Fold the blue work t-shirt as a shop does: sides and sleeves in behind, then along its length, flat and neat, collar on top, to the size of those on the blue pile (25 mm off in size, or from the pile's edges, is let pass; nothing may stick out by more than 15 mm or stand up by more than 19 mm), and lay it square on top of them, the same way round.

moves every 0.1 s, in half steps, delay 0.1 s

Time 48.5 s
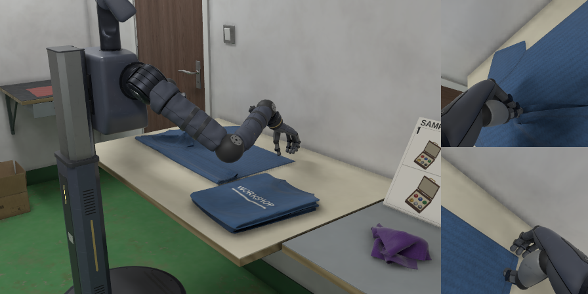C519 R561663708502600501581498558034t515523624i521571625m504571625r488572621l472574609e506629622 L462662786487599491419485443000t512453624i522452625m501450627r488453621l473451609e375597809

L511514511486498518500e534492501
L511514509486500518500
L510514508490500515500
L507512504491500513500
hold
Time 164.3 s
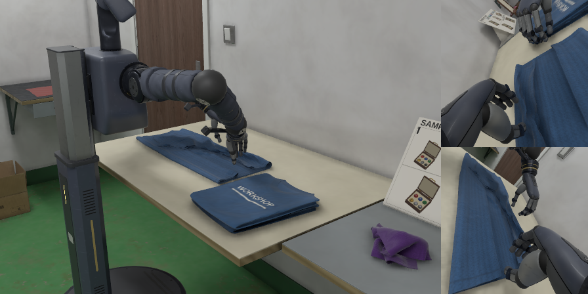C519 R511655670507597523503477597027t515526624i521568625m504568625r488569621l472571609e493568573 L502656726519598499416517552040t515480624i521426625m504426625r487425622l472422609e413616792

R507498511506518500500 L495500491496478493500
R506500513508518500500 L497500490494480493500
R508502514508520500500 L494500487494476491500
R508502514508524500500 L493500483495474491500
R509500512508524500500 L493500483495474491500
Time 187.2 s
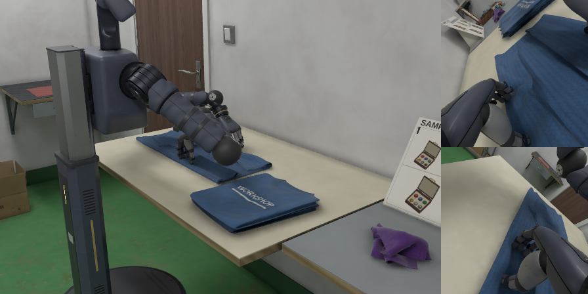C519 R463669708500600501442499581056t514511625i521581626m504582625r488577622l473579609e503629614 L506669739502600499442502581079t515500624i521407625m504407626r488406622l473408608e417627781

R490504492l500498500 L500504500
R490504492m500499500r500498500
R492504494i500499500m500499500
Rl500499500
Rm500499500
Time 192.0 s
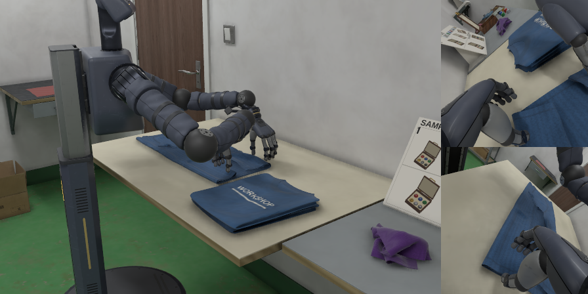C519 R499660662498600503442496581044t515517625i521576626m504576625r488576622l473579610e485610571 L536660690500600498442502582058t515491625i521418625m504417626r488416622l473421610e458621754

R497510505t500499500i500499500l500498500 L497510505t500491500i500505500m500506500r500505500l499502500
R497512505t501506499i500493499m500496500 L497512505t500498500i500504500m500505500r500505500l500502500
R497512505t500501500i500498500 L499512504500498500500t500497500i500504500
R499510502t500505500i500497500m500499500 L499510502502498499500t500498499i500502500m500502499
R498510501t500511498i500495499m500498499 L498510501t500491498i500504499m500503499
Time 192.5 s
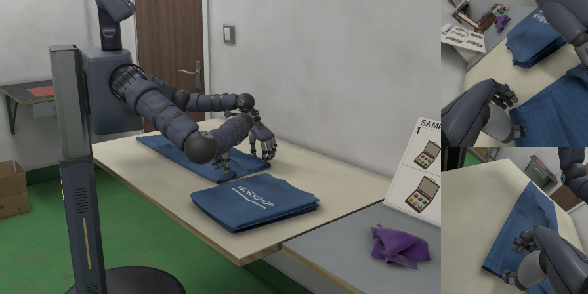C519 R498663664498600503442496581038t515520624i521573625m504575625r488574622l473577609e485612572 L535663691501600499442501581042t515482625i521426625m504426626r488425622l472423609e457622755

R500510500t500499500i500501500m500499500 L500510500t500499500i500501500m500500499
R500510500 L500510500
R500510500 L500510500i500498501
R500510500 L500510500i500499500
R500512500 L500510500m500500501
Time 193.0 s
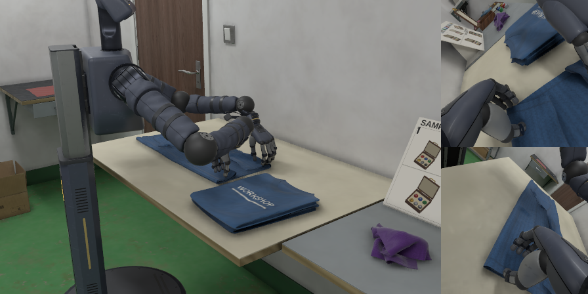C519 R498666663498600503442496581038t515520624i521574625m504574625r488574622l473577609e485613573 L535666691501600500442501581039t515480624i521426626m504426625r488425622l472423609e456623754

R498512501 L500510500
R498510501 L498510501
R500510500 L498510501
L500506500
L500502500
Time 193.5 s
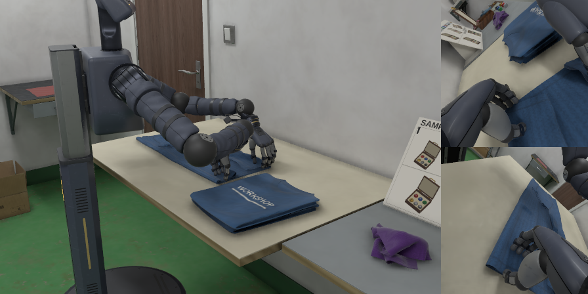C519 R498669663498600503442496581039t515520624i521574625m504574625r488574622l473577609e485614573 L535669691501600500442501581039t515480625i521426625m504426626r488425622l472423609e456624754

hold
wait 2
R500502500t499500501 L500504500
R500504500
L500504500t500499500
R500504500 L500504500r500501500
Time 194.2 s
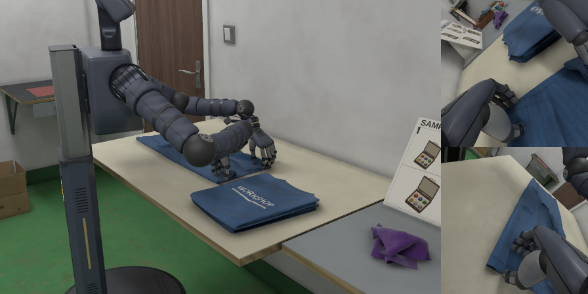C519 R498669663498600503442497581039t515520625i521574625m504574625r488574622l473577609e485614573 L535669691501600500442501581039t515480624i521426625m504426626r488425622l472423609e456624753

R501506502t500499500 L500506500
hold
hold
R500504500500500500500 Lm500500499r500500499
hold
hold
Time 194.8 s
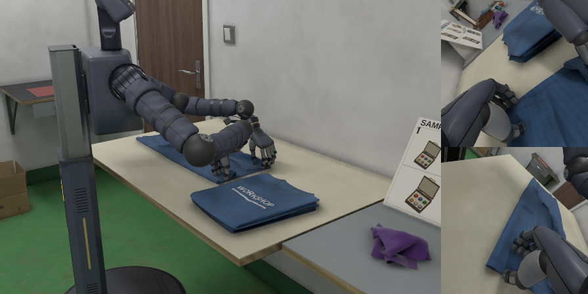C519 R498669664499600503442497581039t515519625i521574625m504574625r488574622l473577609e485614573 L535670691501600500442501581039t515480624i521426625m504426625r488426621l472423609e456624753

Rt500501499i500499500r500498500
R500506500t500506500i500495500m500495500r500494500l500496500 L501506502t500495500i500504500m500504501r500504501l500505500
R499508502 L499506504
R497506505t500504500i500495500r500494500l500496500 L497506505i500504500
R497506505t500505500i500495500m500495500r500494500l500495500 L497506505t500495500i500504500m500505500r500505500l500505500
R497506505t500505500i500495500r500494500 L498506507t501495500i500504500m500506500r500506500l500505500
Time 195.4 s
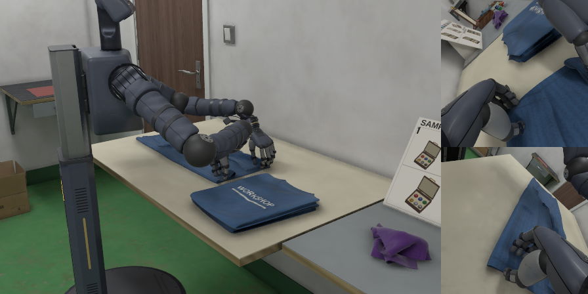C519 R498669664499600503442497581029t515524624i521568625m504568625r488566622l472572609e485614574 L535670692501600500442501581031t514476625i521431625m504430626r488431622l472429609e455625754

R497506505i500495500m500496500r500494500l500495500 L496506507t501495500i500504500l500505500
R497506505t500505500i500495500m500495500r500494500l500495500 L495506505t500495500i500505500m500506500r500505500l500505500
R497506505t500505500i500494500r500494500l500495500 L497508505t500495500i500504500m500506500r500506500l500505500
R497506505t500505500i500494500m500495500r500494499l500494500 L497508505t500495500i500505500m500506500l500506500
R497506505t501505500i500494500m500495500r500494499l500494500 L498508507t500495500i500505500m500506500r500506500l500506500
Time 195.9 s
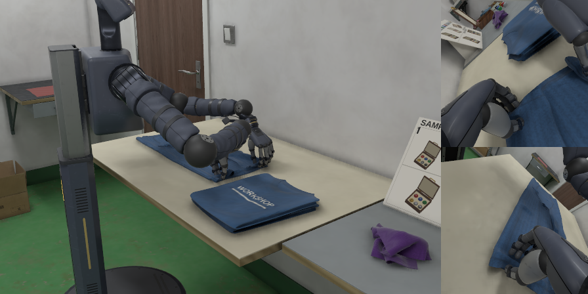C519 R497669666499600503442497581016t514530625i521561626m504562625r488557622l472564609e485615574 L534670693501600500442501581017t514470625i521437625m504439626r488440622l472437609e454625756

R497506505t501506500i500493500m500495500r500494500l500494500 L498508507t501495500i500505500m500506500r500506500l500506500
R497506505t501506500i500493500m500495500r500495500l500494500 L496508507t500494500i500505500m500506500r500506500l500506500
R495506505i500492499m500495500r500495500l500494500 L496510507t500494500i500506500m500506500r500506500l501506500
R495506505t500502499i500491498m500494500r500495500l500494500 L495510505501500502500t500494499i500506499m500507499r500506500l501506500
R497508505i500492498m500494500l501494500 L497510505t500496499i500507499m500508498r500506499l500506500
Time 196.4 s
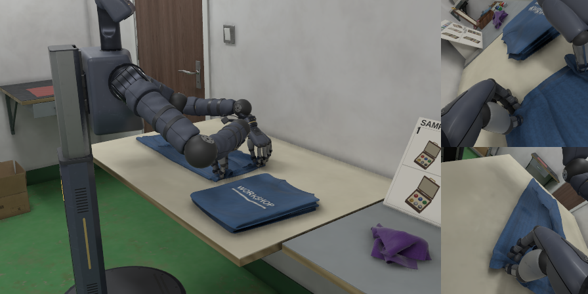C519 R496669667499600503442497581008t514531626i521553626m504555626r487550622l472555610e485616575 L533669694501600500442501581007t514466625i521442626m504445627r488448622l472446610e454625757

Rm500494499l501494500 Lt501497499i500508499m500503498r500505499l500505500
R500506500t501504499m500493499 L499508504t501497499
Rt501507499i500498499m500498499 Lt501490498i500504498m500504498
R502508499t502515497i499495498m500497498 Lt502483495i499507497m500506498
Rt502523494i499491497m501495497 Lt502476492i499510495m501508497
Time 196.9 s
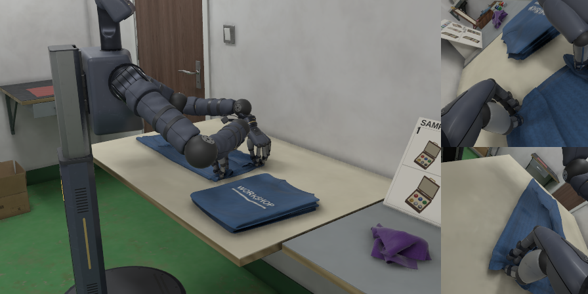C519 R496669667499600503442497581006t514529625i521548625m504552626r487547622l473549610e485616575 L533669694501600500442501581005t515466625i521445626m503447626r487452622l472451610e454625757

Rt503526492i499490496m501493497
Lt502478492
Rt503524492i498488495m500493497
hold
Rt502525492
Rm500493497
hold
R496500501 L497500505
R495486505m501493497 L496486507498500501500
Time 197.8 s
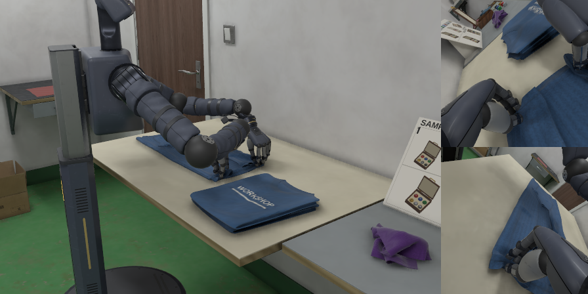C519 R496669667499600503442497581003t515532626i523549625m504551626r487548622l473549610e485616575 L533669694501600500442500581003t515464625i522445626m505447626r487452622l472451610e453625757

R494474510 L494472510
R491468513498498501500 L493464512498500501500
R489464513 L489462513498500501500m500509496
R489460513m500492496 L490460515498500499500
R490458515 L490458515
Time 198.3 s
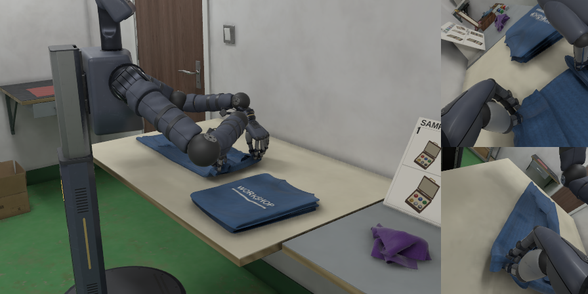C519 R494661670498600502441498581003t515532626i523549625m504551626r487548622l473549610e488614577 L531661698501600498442502581003t515464625i522445626m504447627r487452622l472451610e452623763

R488458518 L488456516
R484456519t503525491 L487456520498500501500t502478492
R485454521 L485454521
R488464516 L488466518i499512496
R494484508 L494484508
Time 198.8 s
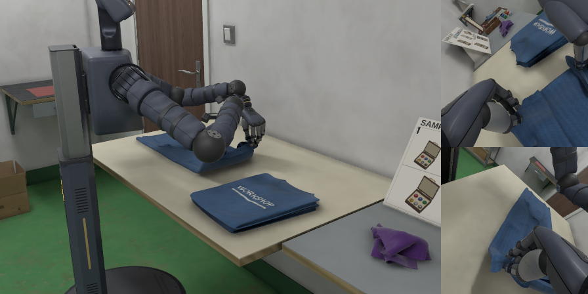C519 R490649675498600502441498581003t515532626i523549625m503550626r487548622l473549610e492613581 L527649703501600497442503581003t515464625i522445626m504447627r487452622l472451610e451620769

L498498501500500500500
Li498512495
hold
L500500500
hold
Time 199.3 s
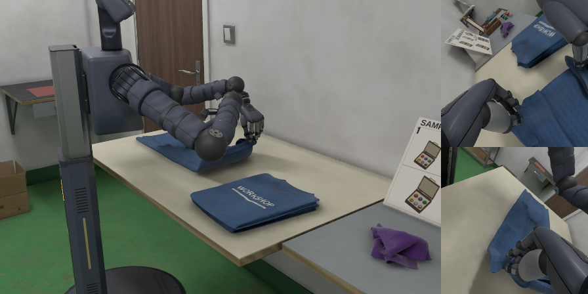C519 R490648676498600502441497581003t515532626i523549625m503550626r487548622l473549610e492613581 L527648703501600497442503581003t515464625i521445626m504447627r487452622l472451610e451620769

R500500500499500498500
hold
hold
R500500500
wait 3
R488472516 L490470515498500499500
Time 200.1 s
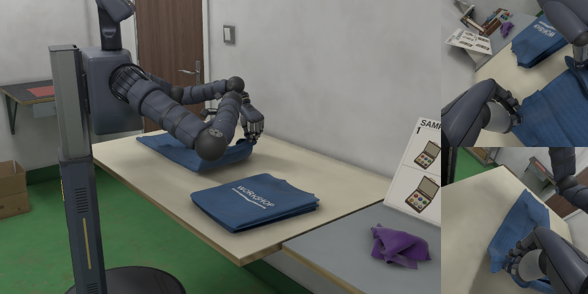C519 R490648676499600502441498581003t515532626i523549625m503550626r487548622l473549610e492613581 L527648703501600497442503581003t515464625i521445626m504447627r487452622l472451610e451620769

R476442534498502499500 L477442531495500497500
R472434541 L470432541495500495500
R468436544498500499500 L468436544495500495500
R468440544 L470438543495500497500
R468442544499500498500 L468442544497500497500
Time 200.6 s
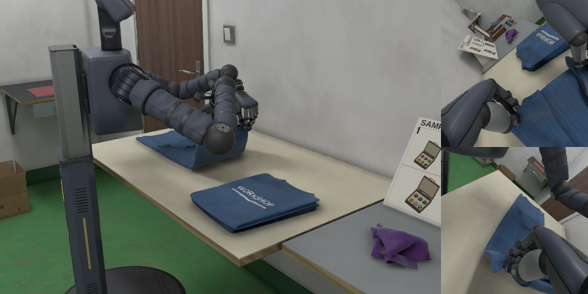C519 R483633685500600500442500581003t515532626i523549625m503550626r487548622l473549610e501611595 L520633712505600493442509581003t515464625i521445626m504447627r487452622l472451610e445616780

R466442549498500499500 L465442547497500497500
R462442552498500499500 L462442552495502497500
R461444556498500499500 L461444556493502498500
R460446557 L461446556495500497500
R460454557498500499500e521460585 L460454557495500497500e458480543
